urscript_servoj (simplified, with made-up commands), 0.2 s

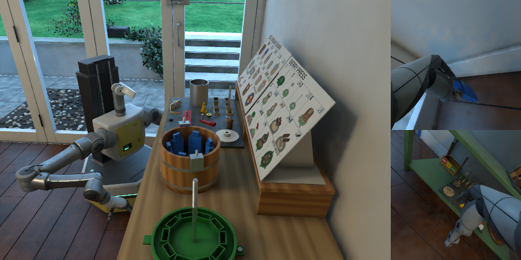R joints -10 88 11 131 97 -56 -11, 460 -407 350, 0 0 -100, 68 73 0, 104, tips 9 -10 133, 25 112 135, 6 113 135, -11 113 131. L joints 7 54 4 86 22 -78 60, 526 739 197, 0 0 -100, -47 -88 -1, 11, tips 15 -30 134, 17 -68 136, 7 -49 68, -11 -46 60. Torso joints 69. Base. Camera 1353 -1054 1463, -49 72 -50, 82 57 2
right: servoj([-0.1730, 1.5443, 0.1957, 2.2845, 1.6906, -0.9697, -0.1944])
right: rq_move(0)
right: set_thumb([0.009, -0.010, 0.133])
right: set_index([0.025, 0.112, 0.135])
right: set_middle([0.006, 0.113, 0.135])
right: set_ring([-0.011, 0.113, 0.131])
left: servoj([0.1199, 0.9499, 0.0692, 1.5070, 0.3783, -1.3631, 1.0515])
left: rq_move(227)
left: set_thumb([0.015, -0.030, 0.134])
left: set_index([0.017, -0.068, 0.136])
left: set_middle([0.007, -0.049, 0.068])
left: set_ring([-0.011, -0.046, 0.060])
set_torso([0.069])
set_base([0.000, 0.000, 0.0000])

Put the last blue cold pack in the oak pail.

right: servoj([-0.1735, 1.5441, 0.1966, 2.2845, 1.6907, -0.9698, -0.1946])
right: set_middle([0.007, 0.113, 0.135])
left: servoj([0.1423, 0.9763, 0.0936, 1.6055, 0.4060, -1.4894, 1.0591])
left: rq_move(255)
left: set_thumb([0.016, -0.043, 0.131])
left: set_index([0.018, -0.056, 0.133])
left: set_middle([0.007, -0.048, 0.068])
left: set_ring([-0.011, -0.045, 0.061])
set_base([0.000, 0.000, -0.0001])
